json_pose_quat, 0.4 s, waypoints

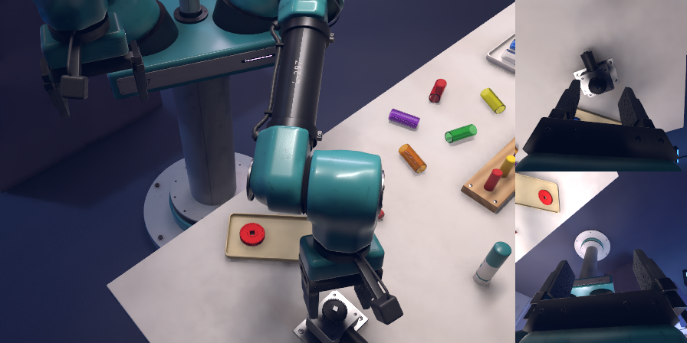R 549 -236 1085, 0 0 -100, 0 -100 0, 94. L 849 -3 904, 23 -4 -97, -14 -99 1, 62. Camera 1092 -198 1510, -62 21 -76, 32 95 0
{"right": {"position": [0.549, -0.236, 1.085], "rotation": [0.000, -1.000, 0.000, 0.000], "gripper": 0.094}, "left": {"position": [0.849, -0.003, 0.904], "rotation": [0.011, 0.991, -0.068, 0.117], "gripper": 0.062}}

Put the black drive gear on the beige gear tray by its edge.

{"left": {"position": [0.857, 0.000, 0.865]}}
